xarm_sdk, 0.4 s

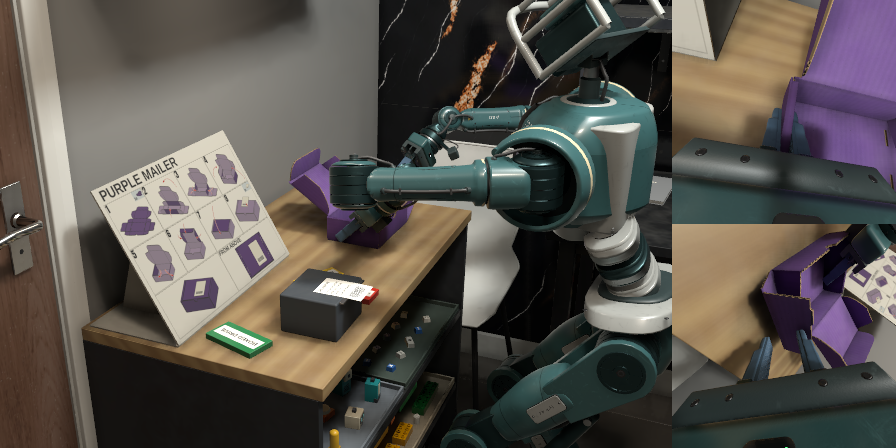R 503 -162 849, 31 69 -65, -6 70 71, 35. L 513 80 800, 71 6 -70, 9 -100 0, 9. Base. Camera -313 1514 1489, 47 -80 -37, -86 -51 -1
right.set_servo_cartesian([502.7, -162.5, 849.1, 132.2, 15.2, 169.0])
right.set_gripper_position(272)
left.set_servo_cartesian([512.5, 79.6, 800.1, -179.8, -45.5, 4.8])
left.set_gripper_position(69)
base.move(0.0, 0.0, 0.0)

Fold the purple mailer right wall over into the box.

right.set_servo_cartesian([500.3, -129.0, 843.3, 132.1, 15.2, 169.2])
right.set_gripper_position(415)
left.set_servo_cartesian([513.0, 80.7, 794.9, -179.5, -46.5, 4.9])
left.set_gripper_position(1)
base.move(0.1, 0.0, 0.0)
